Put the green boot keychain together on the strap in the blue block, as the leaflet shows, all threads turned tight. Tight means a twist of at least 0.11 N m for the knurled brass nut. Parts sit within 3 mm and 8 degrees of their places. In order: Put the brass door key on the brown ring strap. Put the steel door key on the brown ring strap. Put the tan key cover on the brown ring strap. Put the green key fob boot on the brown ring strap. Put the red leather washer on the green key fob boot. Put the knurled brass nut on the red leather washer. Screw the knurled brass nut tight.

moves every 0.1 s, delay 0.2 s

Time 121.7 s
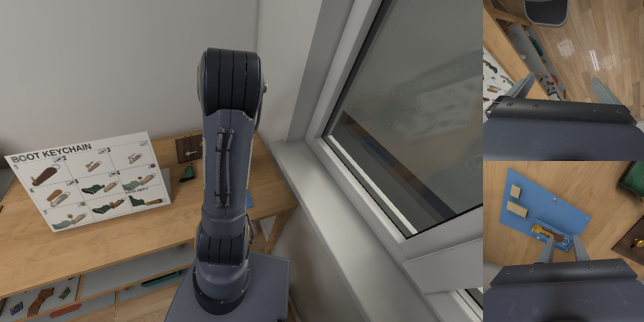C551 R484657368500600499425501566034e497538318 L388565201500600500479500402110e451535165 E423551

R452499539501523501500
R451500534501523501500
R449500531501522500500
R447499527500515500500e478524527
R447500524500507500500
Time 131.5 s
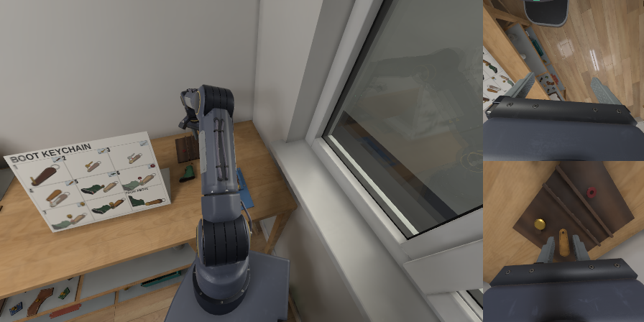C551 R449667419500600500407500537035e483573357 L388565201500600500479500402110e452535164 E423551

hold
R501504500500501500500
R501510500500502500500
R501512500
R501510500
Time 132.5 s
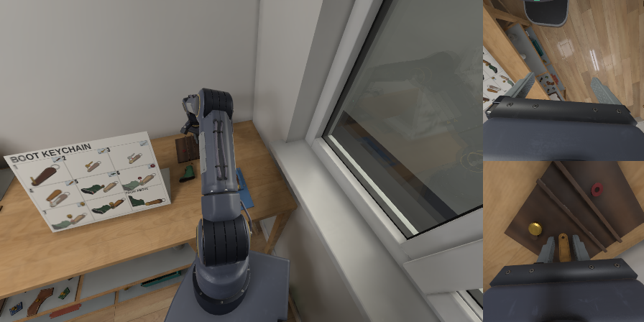C551 R449674420500600500408500538035e482577359 L388565201500600500479500402110e452535165 E423551

R501500499500500500494
hold
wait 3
R500500499500500500494
hold
R500499499500500500494
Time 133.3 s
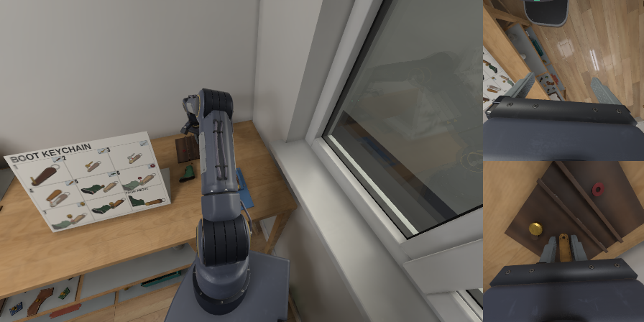C551 R449674420500600500408500538023e482577359 L388565201500600500479500402110e452535165 E423551

hold
R500500499501500500494
hold
R501500499500500500494
hold
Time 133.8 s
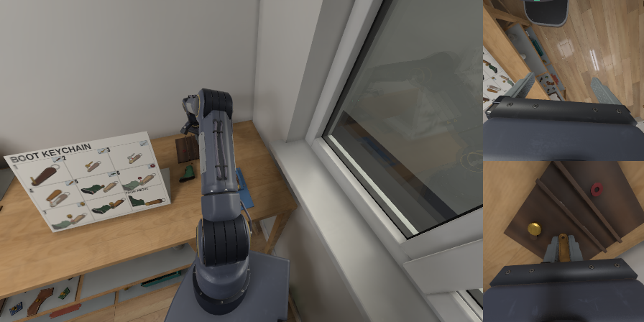C551 R449674420500600501408500538019e482577359 L388565201500600500479500402110e452535165 E423551

hold
R501493499
R501484498
R502469496500496500500
R505460492500492500500
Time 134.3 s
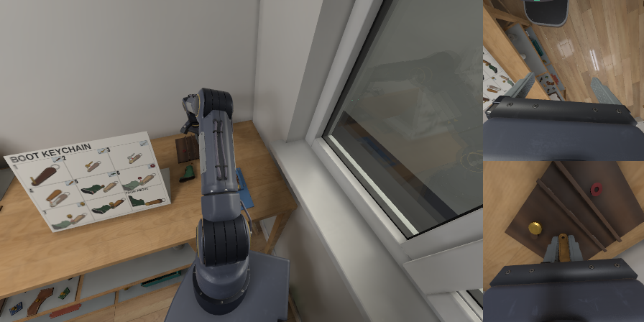C551 R449672420500600500408500539019e482576359 L388565201500600500479500402110e452535164 E423551

R516464478500489500500
R527476462500487500500
R533488454499487500500
R534496451499487500500e524468470
R534499451499488500500
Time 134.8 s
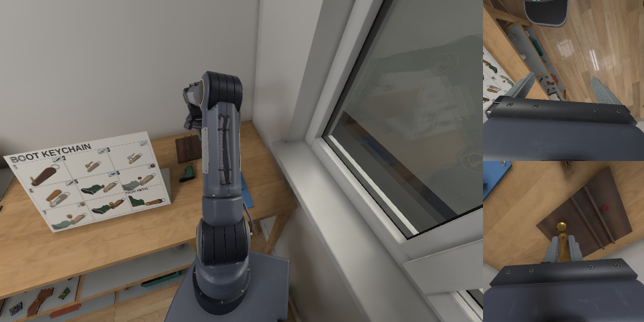C551 R458657408500600501402500521019e489561349 L388565201500600500479500402110e452535165 E423551

R535499451499488500500
R535499451499488500500
R536499450500488500500
R535499451500488500500
R534499452499488500500
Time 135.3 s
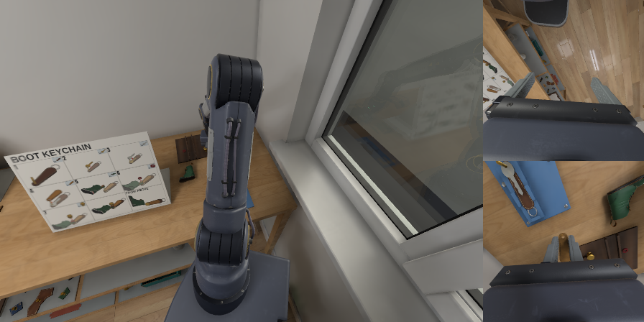C551 R477657382500600500400500498019e498545331 L388565201500600500479500402110e451535165 E423551

R533500454499489500500
R531501456500489500500
R523505468500491500500
R515511480499493499500
R509514489499495499500
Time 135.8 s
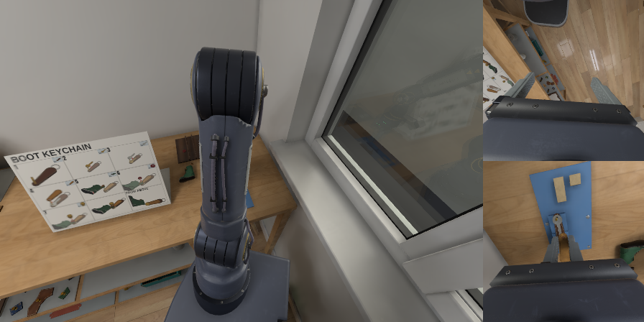C551 R494657358500600501403500476019e497535313 L388565201500600500479500402110e451535165 E423551

R504513495
R501507498
hold
hold
R501501500500500501500
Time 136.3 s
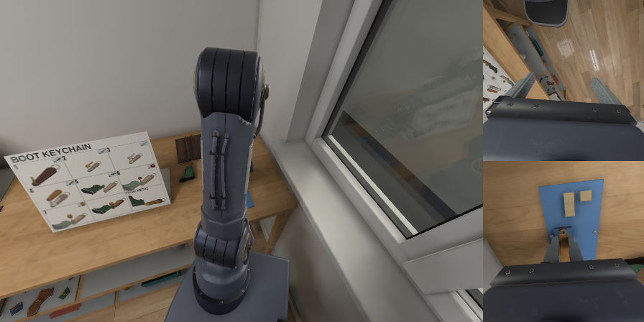C551 R497663353501600500404500471019e497536315 L388565201500600500479500402110e451535165 E423551

R501503500
R501504500
R500505500
R500508500
R501510499
R501510499
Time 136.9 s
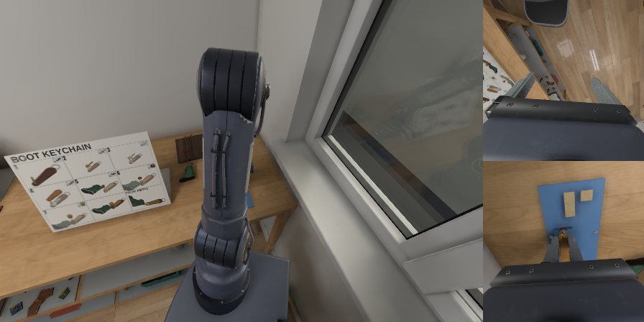C551 R497665354500600500404500471019e498537317 L388565201500600500479500402110e451535165 E423551

R500508499
R500504500501499500500
hold
R501499499500500500500
hold
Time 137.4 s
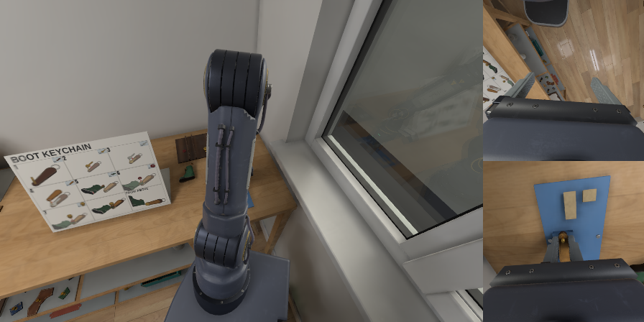C551 R497669354500600500404500470019e499539321 L388565201500600500479500402110e451535165 E423551

R500500500500500500534
R500500500
hold
R501499499
hold
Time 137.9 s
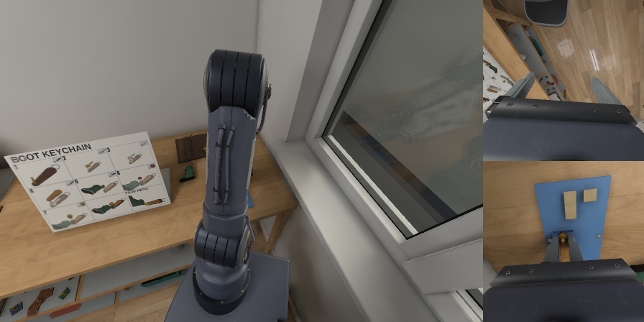C551 R497669354500600500405500470026e499539321 L388565201500600500479500402110e451535165 E423551

hold
R500499499
R500494500
R499486500
R493476503500500502500
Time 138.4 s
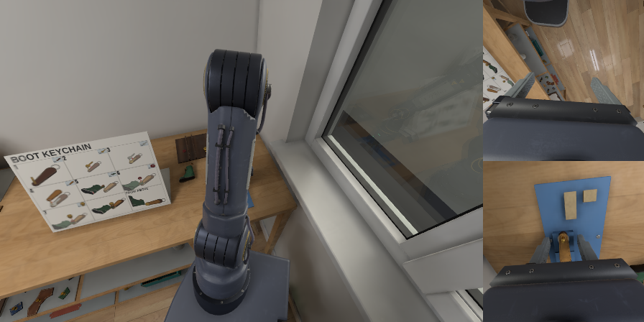C551 R497669353500600500405500470053e499539321 L388565201500600500479500402110e451535165 E423551

R483470507500499504500
R468478514500499505500
R455490520500499505500
R449497523500499505500
R447499523500499506500
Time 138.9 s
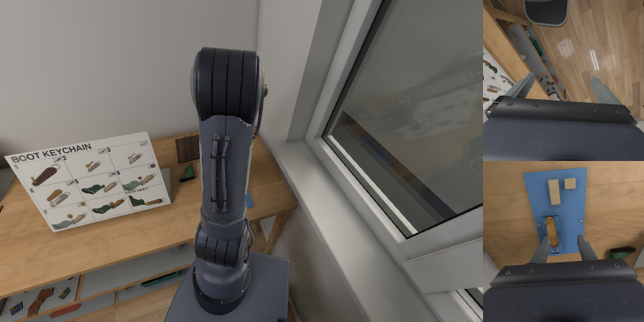C551 R487658358494600500405495469053e497535313 L388565201500600500479500402110e451535165 E423551

R448499523501499506500
R449499523501499505500e501514528
R451500522500499505500e500516530
R455503520500499505500
R464510514501499505500
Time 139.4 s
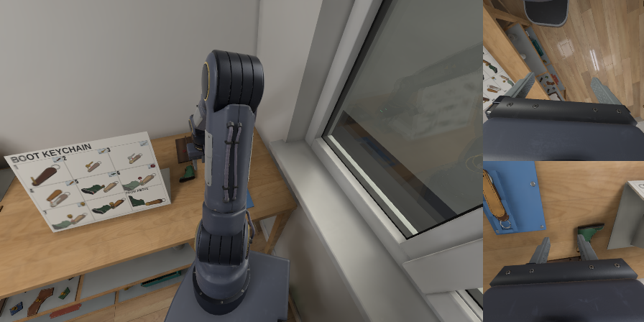C551 R458657371485599500406486467053e497541325 L388565201500600500479500402110e452535165 E423551

R476515509501499504500
R487515504
R494513501
R498507499
hold
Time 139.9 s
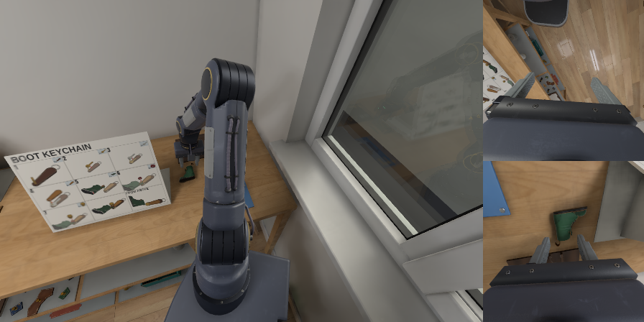C551 R443664377480598500408481466053e494550338 L388566201500600500479500402110e452535165 E423551

hold
R502499499500500501500
hold
hold
R499505499500501500500
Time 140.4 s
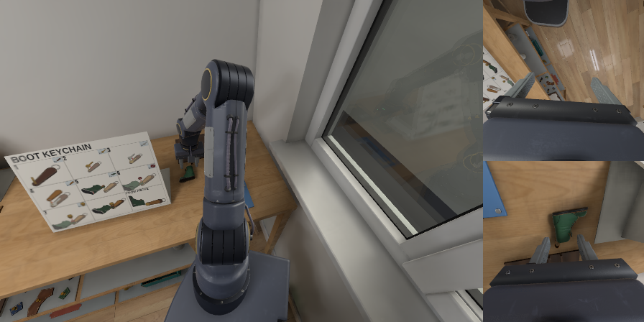C551 R443665377479598500408480466053e494551340 L388566201500600500479500402110e452535165 E423551

R497510499
R497512500501501500500
R498511500
R498510499
R499509499
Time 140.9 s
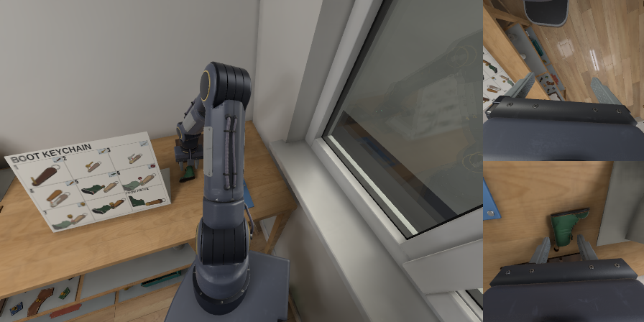C551 R441670377479598501408480467053e493553342 L388566201500600500479500402110e452535165 E423551

R500505499
hold
hold
hold
R501499499500500500494
hold
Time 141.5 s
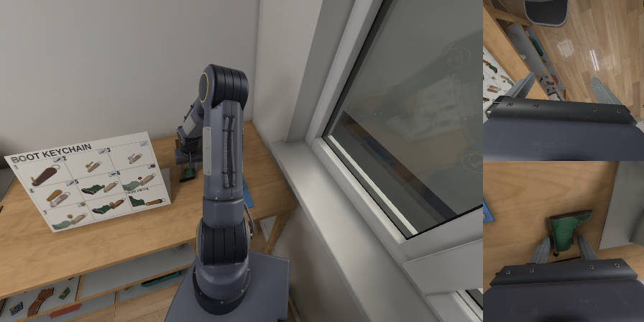C551 R441673377479598501408480467053e491555344 L388566201500600500479500402110e452535165 E423551

hold
hold
R500499499500500500494
hold
R501499500500500500494
hold
